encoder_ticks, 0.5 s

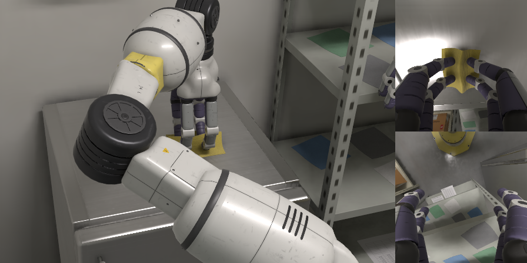R joints 133 14 -93 87 128 -98 -5, 571 0 1031, 0 0 -100, 17 99 0, 202, tips 29 -117 235, 29 116 235, -29 116 235, -29 -116 235. L joints 140 57 -126 94 -66 94 34, 681 570 874, 0 0 -100, 100 8 0, 31, tips 29 28 234, 29 -29 234, -29 -30 234, -29 27 234. Torso joints 346. Camera -634 766 1768, 82 -13 -55, -14 -99 3
3557,2203,985,3039,3508,936,1987,202,29,-117,235,29,116,235,-29,116,235,-29,-116,235,3640,2700,609,3112,1291,3113,2433,31,29,28,234,29,-29,234,-29,-30,234,-29,27,234,346

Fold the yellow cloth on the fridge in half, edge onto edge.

3557,2203,985,3038,3507,935,1986,202,29,-117,235,29,116,235,-29,116,235,-29,-116,235,3638,2701,608,3112,1291,3111,2433,23,29,19,234,29,-28,235,-29,-22,235,-29,18,234,346
